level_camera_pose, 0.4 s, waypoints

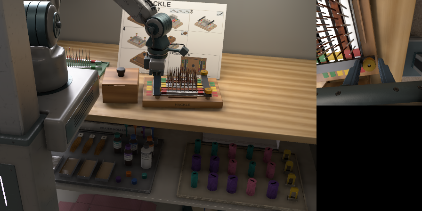R 9 648 1263, 0 100 0, -8 0 -100, 36. Base. Camera 716, 1 49 87, 100 -2 0
R502662566500600500492500400036 B500500500

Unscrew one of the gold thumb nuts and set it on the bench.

R502662566500600500504500400000
